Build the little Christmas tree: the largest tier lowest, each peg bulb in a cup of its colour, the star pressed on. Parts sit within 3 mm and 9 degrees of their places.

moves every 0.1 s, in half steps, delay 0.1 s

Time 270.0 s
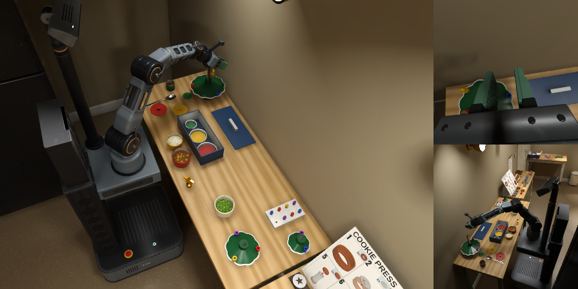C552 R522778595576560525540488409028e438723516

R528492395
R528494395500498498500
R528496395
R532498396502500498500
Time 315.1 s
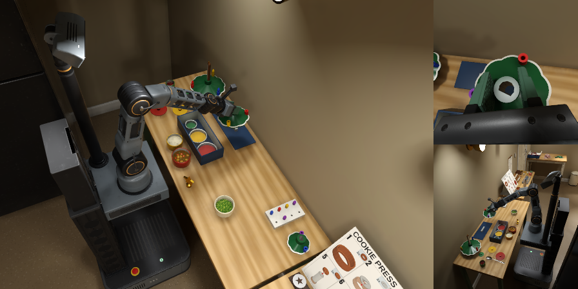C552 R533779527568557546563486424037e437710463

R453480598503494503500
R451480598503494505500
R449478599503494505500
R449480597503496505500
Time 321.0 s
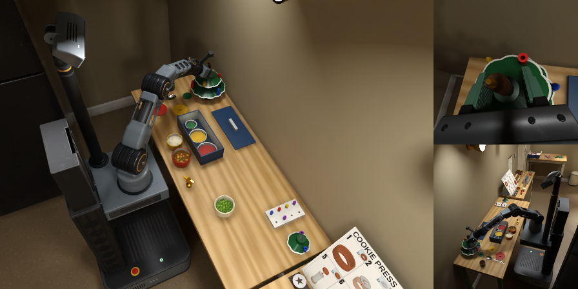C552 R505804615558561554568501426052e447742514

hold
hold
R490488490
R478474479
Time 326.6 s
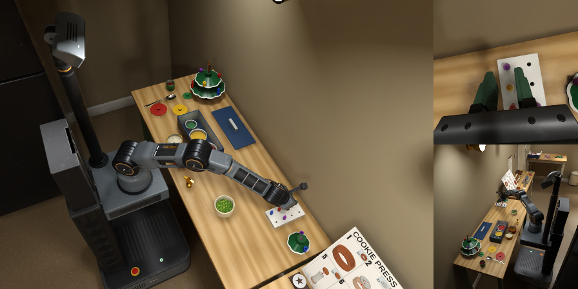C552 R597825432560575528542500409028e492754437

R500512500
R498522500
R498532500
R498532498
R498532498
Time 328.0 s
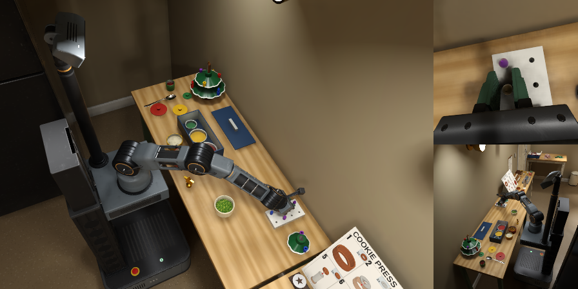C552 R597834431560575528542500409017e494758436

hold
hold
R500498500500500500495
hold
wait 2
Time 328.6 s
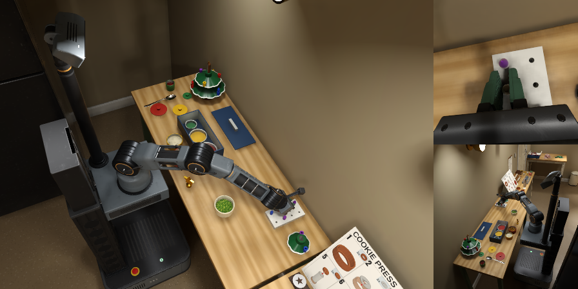C552 R597834431560575528542500409013e494758436

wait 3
R500484502
R499468504
R497454514502500500500
R493450529502500498500
R488454555505498497500
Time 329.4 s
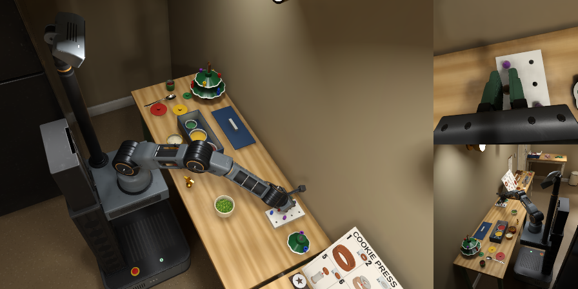C552 R597828433560575528542500409013e493755437

R481460576505496495500
R474472595507496495500
R470480604505496495500
R467486607505498495500
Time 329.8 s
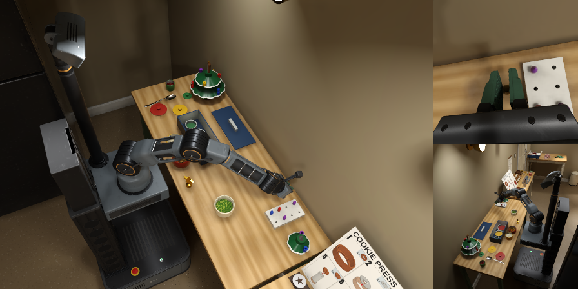C552 R593820447561572532544502410013e489745443

R467486607503496495500
R463486607503496497500
R463486607501496496500
R462486606501496496500
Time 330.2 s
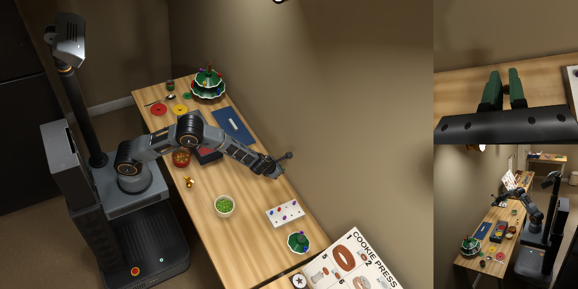C552 R586817470563569535546503411013e484737453

R460486606499494496500
R457486607499494496500
R456486605498494498500
R454486604498492498500
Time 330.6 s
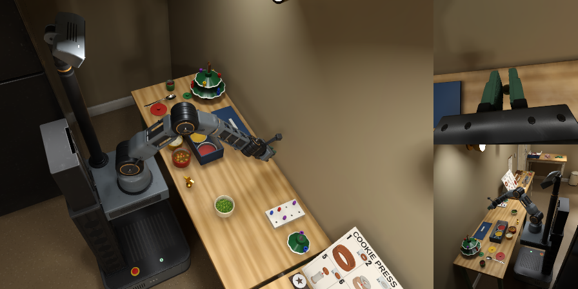C552 R578814492564567537549501413013e478731463

R452488602497492497500
R448490601497492497500
R448488601497492497500
R445488598498492498500
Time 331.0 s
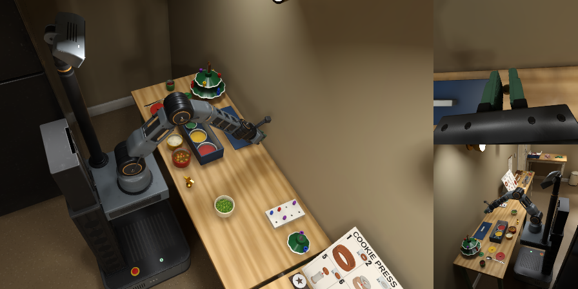C552 R568812513564567539553498415013e472728472

R443488598498492498500
R441488597496492499500
R439488595496492499500
R437488596498492500500
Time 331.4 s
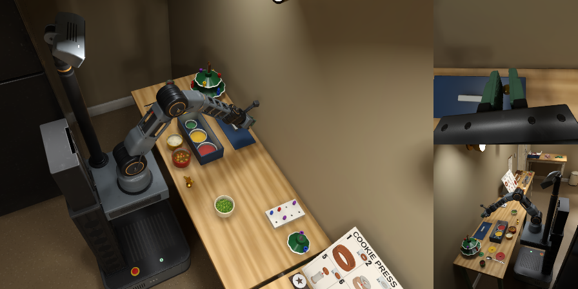C552 R556809534562567541558496418013e466726479

R436488594498490500500
R434488592498490502500
R430486591495490503500
R429486588497492503500
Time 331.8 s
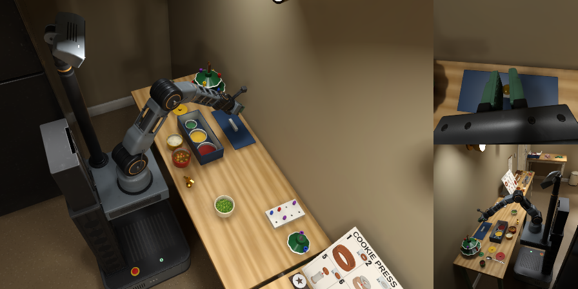C552 R543807553560567543563494422013e460725486

R427488588497492503500
R425490588499490504500
R423488585499490506500
R422488583499490506500
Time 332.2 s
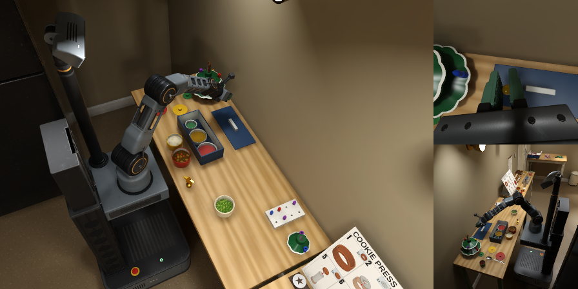C552 R527804572556570545567494426013e454726493

R422488581498492508500
R423488577498492508500
R424488573500490508500
R432490563500492508500
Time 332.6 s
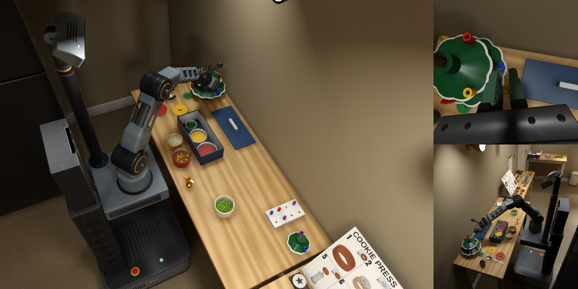C552 R511802589549573547572496431013e449728499

R448492550500494508500
R469496528
R488500508500498502500
R500498500
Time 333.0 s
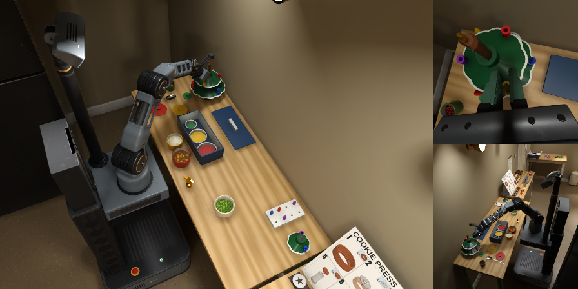C552 R500800599544575549575500434013e446730504

R502498498
R502500500
R501504504
R503504507
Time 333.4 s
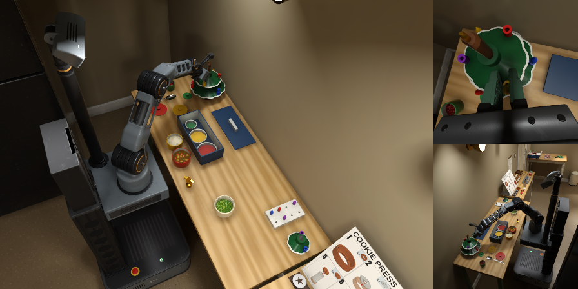C552 R500800599543575549575500434013e446730504

R501508506
R500510502
R500512500
R500512500
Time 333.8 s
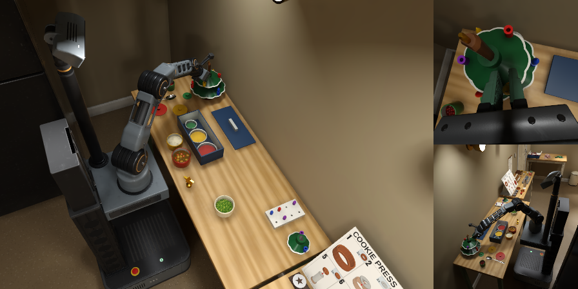C552 R500801600543575549575500434013e446731505

R500512500
R500512500
R500510500
hold
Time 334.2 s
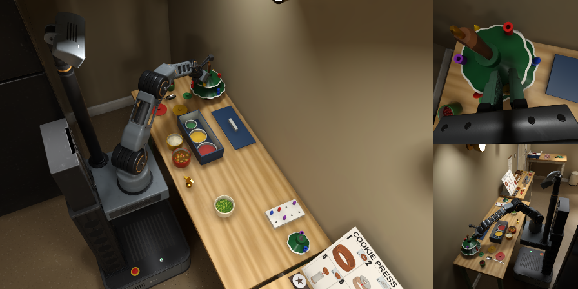C552 R500804600543575549575500434013e446732506

hold
hold
R500500500500500500515
hold
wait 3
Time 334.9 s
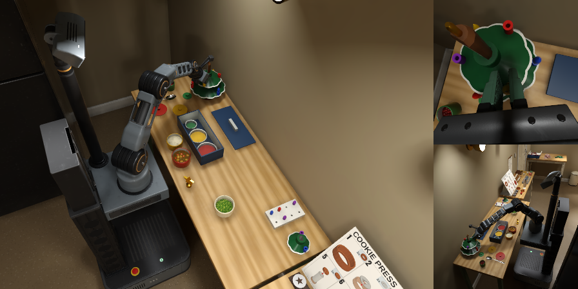C552 R500805601543575549575500434016e446732506

hold
hold
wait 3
R499480494
R497460487
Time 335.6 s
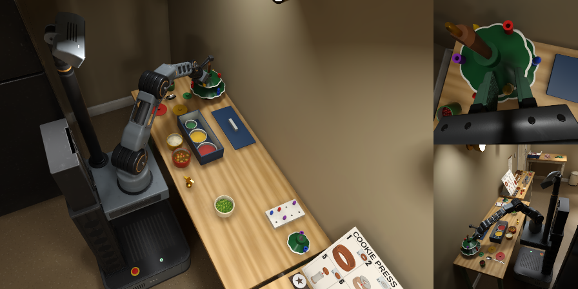C552 R500805601543575549575500434028e446732506

R498448473
R505454458500502498500
R523468442499504496500
R539484429499506494500
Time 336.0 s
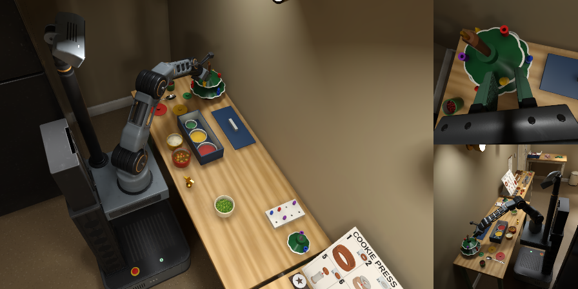C552 R500796595544575549575500434028e445726500

R559504421499506494500
R572514418499508494500
R576520417499508494500
R574520416499508494500
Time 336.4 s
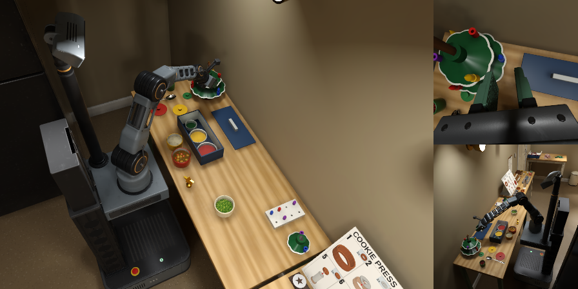C552 R511795580549573547572496431028e446722492

R575520412499510494500
R573518412501510494500
R571518412501510496500
R569518411501510496500
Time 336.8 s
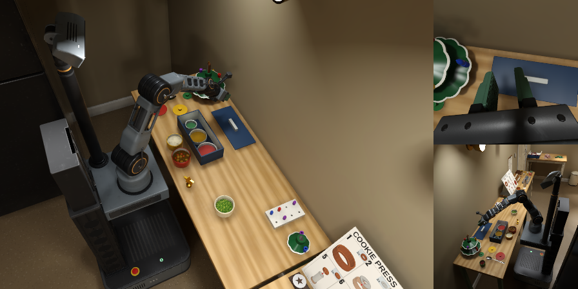C552 R527799562555571544567493426028e451720486

R568518409501510496500
R566518408500510498500
R564516406502510498500
R563516404502510498500
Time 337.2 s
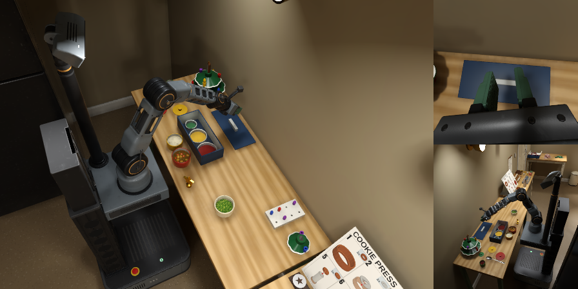C552 R540803543560569541562492422028e456720480

R561516403502510498500
R559516403502510498500
R555516402502510498500
R554516399502510498500
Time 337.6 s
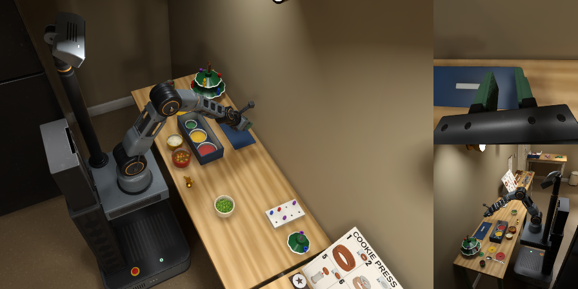C552 R553807523564567538556493417028e462721474

R552516399504510499500
R550516398504510499500
R546516396504508499500
R544516395503508497500
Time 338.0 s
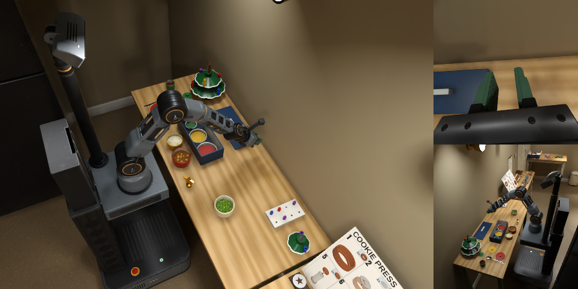C552 R564811502567566535550495414028e468724467

R542516397505508497500
R540518396505508497500
R538518394505508497500
R537518393505506497500
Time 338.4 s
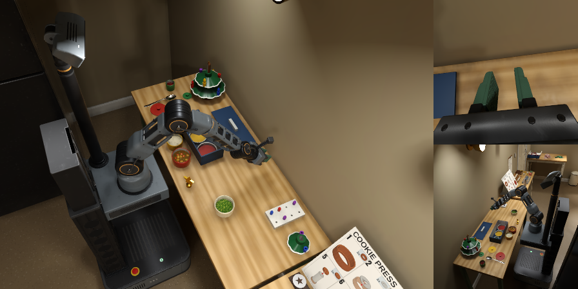C552 R573814480570564533545497411028e474727458

R534518395505506497500
R533520393505504497500
R531518392503502497500
R528518394503502495500
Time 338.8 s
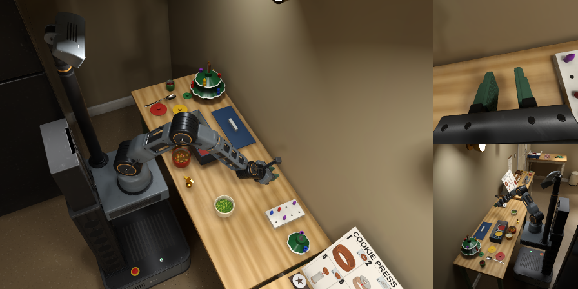C552 R580818458572561533542499409028e480733448

R528520396503502495500
R525520401503500495500
R519516416503500495500
R513512433
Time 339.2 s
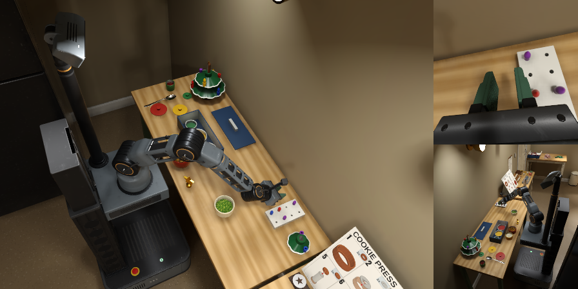C552 R585823436574558534542500409028e485741437

R506508463500500498500
hold
hold
hold
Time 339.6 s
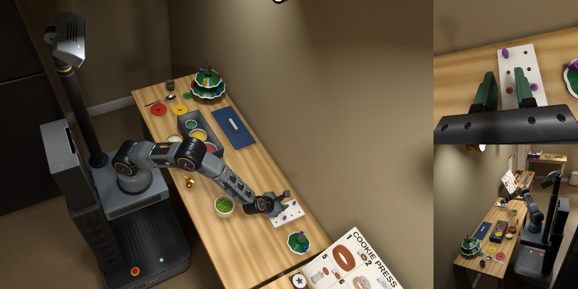C552 R587824427575556535542500409028e486745432

R502510500
R502522498
R500532498
R500534498
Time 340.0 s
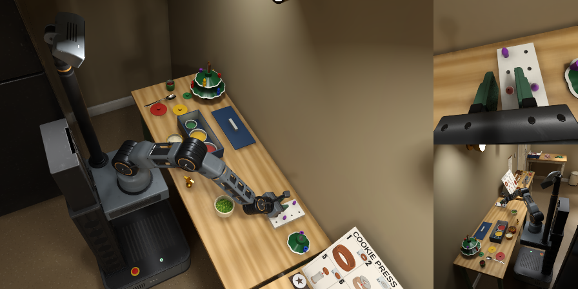C552 R587826427575556535542500409028e487747432

R500530500
R500524500
R500514500
R500504500
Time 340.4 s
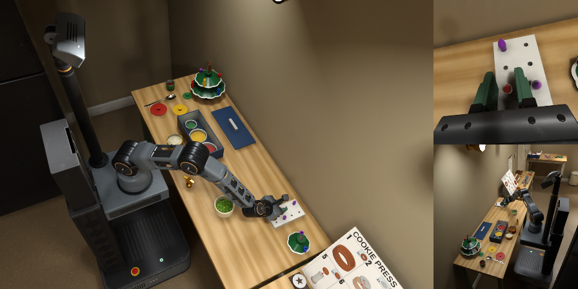C552 R587833427575556535542500409028e489750431

hold
R498500500500500500481
hold
R500500500
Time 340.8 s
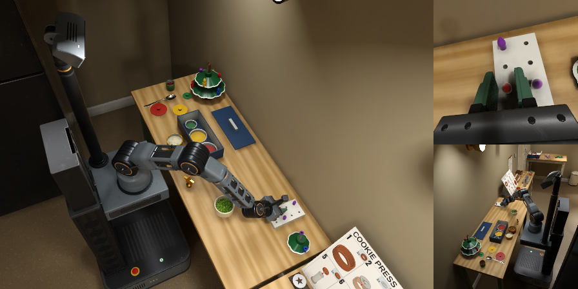C552 R587833426575556535542500409028e489751431

hold
hold
hold
hold
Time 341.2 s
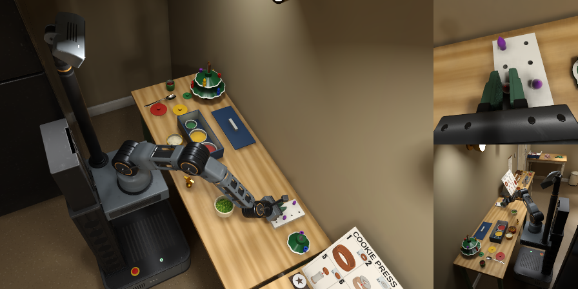C552 R587833427575556535542500409013e489751431

hold
R500500500500500500495
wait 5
R500484500
R500468502
R493456511500498502500
R486454526501496504500
R474456543503494507500
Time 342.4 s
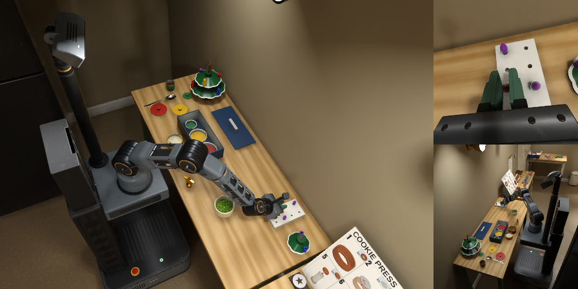C552 R587828427575556535542500409013e487747432

R462464561504492509500
R451476579506488512500
R445486590505486513500
R439490595505484515500
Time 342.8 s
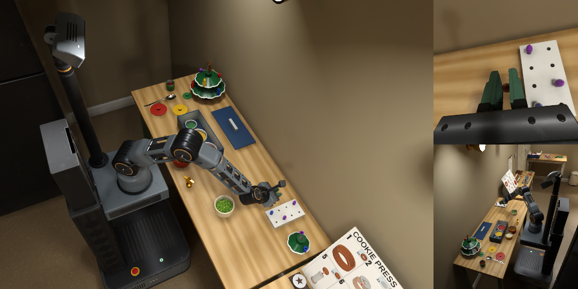C552 R580820439569560540547505412013e482737437

R439490595503484515500
R441488595503484513500
R441488597504482511500
R441488597502480511500
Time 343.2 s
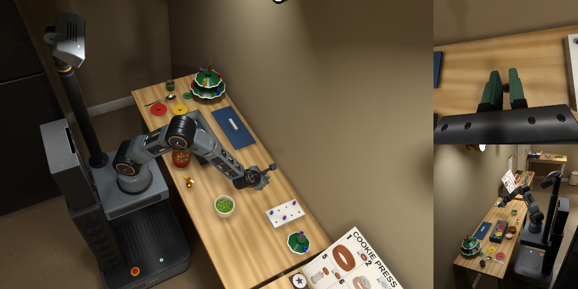C552 R567818459558565549555512418013e476729445

R443488598502480511500
R445488598500480508500
R445488598500480508500
R447488599501478506500
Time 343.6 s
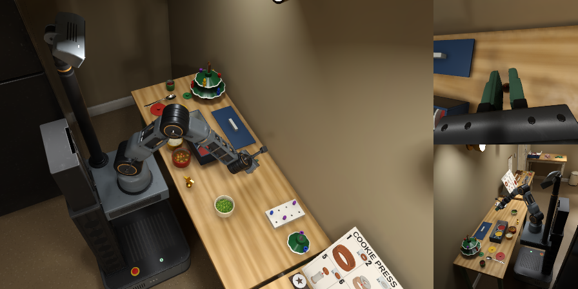C552 R555816479547568557565517426013e471724453

R451486600501476506500
R455486600501476504500
R457486601499476504500
R460486604500476502500
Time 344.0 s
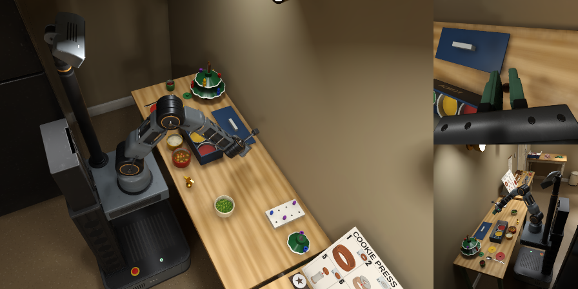C552 R545813500534570563575520437013e466721460

R464486605500476500500
R466486605500476498500
R468486604500476498500
R470484606502478498500
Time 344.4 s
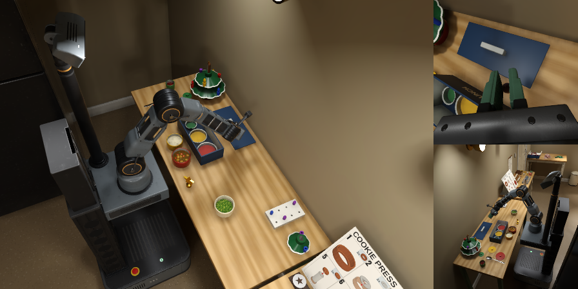C552 R537810522522570567585520451013e464721468

R474486605502478498500
R476486607501478496500
R478486608501478494500
R478488608503480495500
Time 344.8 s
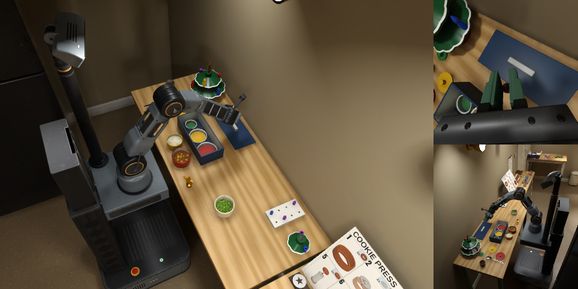C552 R531807544512570571592518466013e464724476

R480488608506482493500
R482486607506482493500
R482486607506484491500
R483486609506484491500
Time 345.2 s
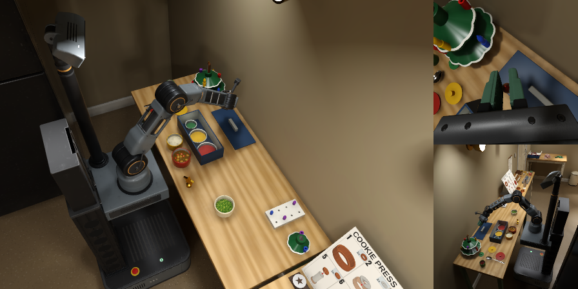C552 R527805567505568573597515479013e465729486

R483488609508484492500
R483486609509486490500
R483488609510488490500
R484486605510488490500
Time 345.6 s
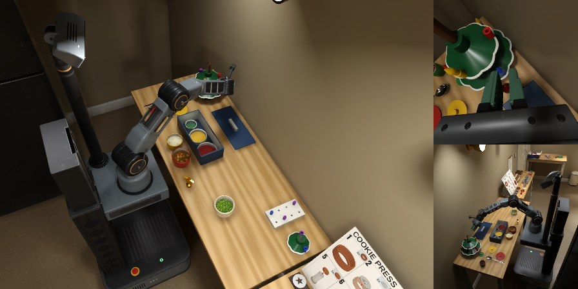C552 R523802589501564577599509491013e467737497

R486488599513488489500
R487490583510490490500
R489492565510494492500
R496494536
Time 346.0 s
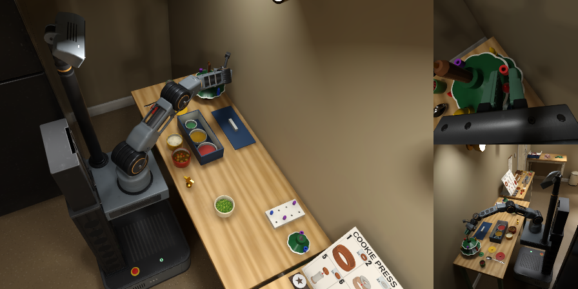C552 R519800610499558581600502500013e467749507

hold
R502498500
hold
hold
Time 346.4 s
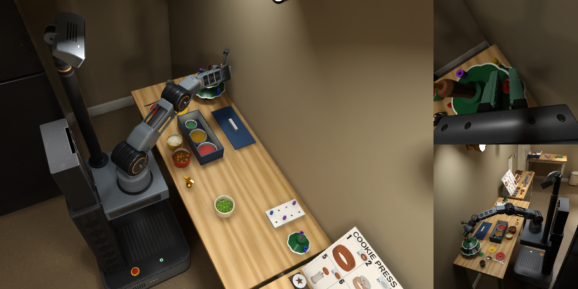C552 R519799615499556583600501501013e467752509

R500500498
hold
R500500502
R499502506
R498502510
